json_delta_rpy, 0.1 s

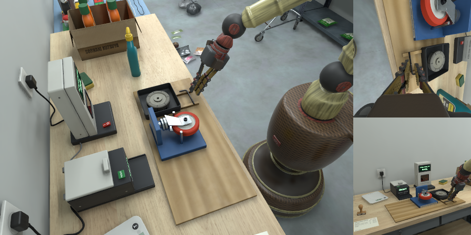R 595 -159 73, 49 0 -87, 87 -10 49, 14. Camera 890 508 754, -19 -61 -77, -94 33 -3

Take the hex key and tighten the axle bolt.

{"arm": {"position": {"x": 2.0, "y": -1.4, "z": -5.5}, "rotation": {"roll": -0.7, "pitch": -0.2, "yaw": 1.1}}}
